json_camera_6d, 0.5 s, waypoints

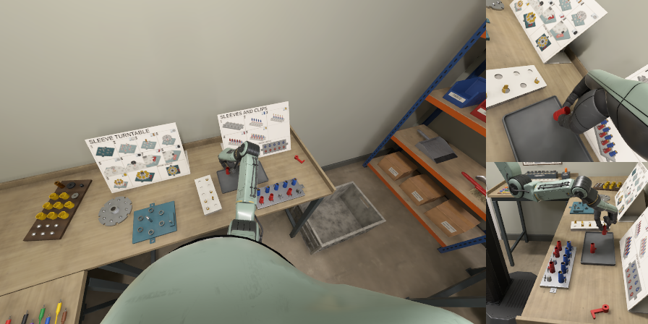R -83 35 995, -2 59 80, -76 -53 37, 5, tips 20 38 148, 21 72 150, 8 52 86, -13 48 76. Base. Head -17 52. Camera 884, 0 -62 -79
{"arm": {"position": [-0.083, 0.035, 0.995], "rotation": [-0.644, 0.606, -0.466, -0.764, -0.530, 0.368], "gripper": 0.005, "thumb": [0.020, 0.038, 0.148], "index": [0.021, 0.072, 0.150], "middle": [0.008, 0.052, 0.086], "ring": [-0.013, 0.048, 0.076]}, "base": [0.000, 0.000, 0.000], "head": [-0.298, 0.908]}

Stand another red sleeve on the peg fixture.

{"arm": {"position": [-0.017, 0.009, 0.925], "rotation": [-0.948, 0.232, -0.219, -0.319, -0.648, 0.692], "gripper": 0.000, "thumb": [0.020, 0.046, 0.146], "index": [0.022, 0.064, 0.148], "middle": [0.008, 0.053, 0.079], "ring": [-0.013, 0.049, 0.071]}, "base": [0.000, 0.000, 0.000], "head": [-0.298, 0.908]}
